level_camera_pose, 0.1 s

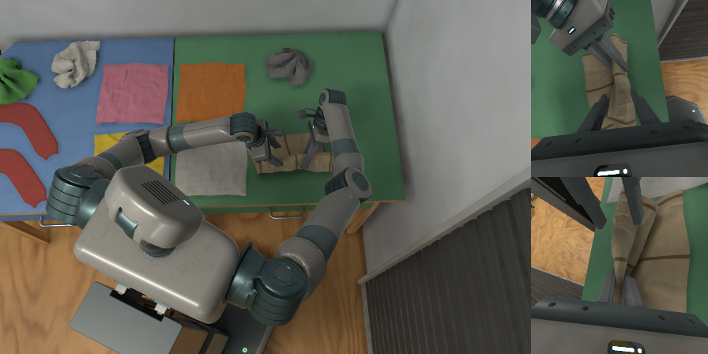R 146 1504 592, -29 82 -50, -8 50 86, 17. L 51 1439 596, 41 91 4, 9 0 -100, 56. Base. Camera 2357, 1 94 34, 100 -1 0
R536876398471582450492550586017 L513860399541591504509500400056 B500500500

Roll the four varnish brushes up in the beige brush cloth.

R536877398470581450492550586032
